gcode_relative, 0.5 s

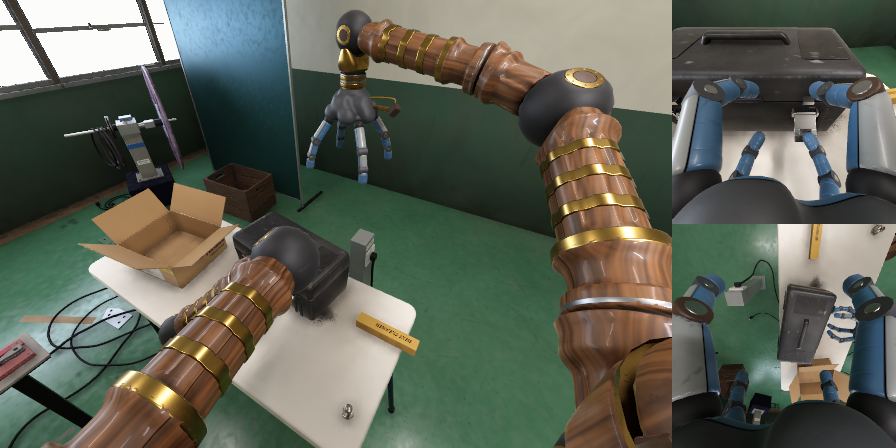R 803 -235 507, 0 0 -100, 0 100 0, 195, tips 0 -110 179, 109 0 179, 0 109 179, -109 0 179. L 724 37 133, 56 -75 -34, -42 -62 67, 100, tips 0 60 179, 60 0 179, 0 -60 179, -60 -1 179. Camera 122 -23 846, 76 -19 -62, -25 -97 0

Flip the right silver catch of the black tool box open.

T1 G91 G1 X0.1 Y0.5 Z0.0
T2 G91 G1 X-0.5 Y6.0 Z-1.1 A-2.0 B-1.5 C0.0 S78.3
T2 M100 (thumb) 0.0 -12.6 0.0
T2 M100 (index) -12.8 0.0 -0.1
T2 M100 (middle) 0.2 11.8 -0.3
T2 M100 (ring) 12.6 1.2 -0.1
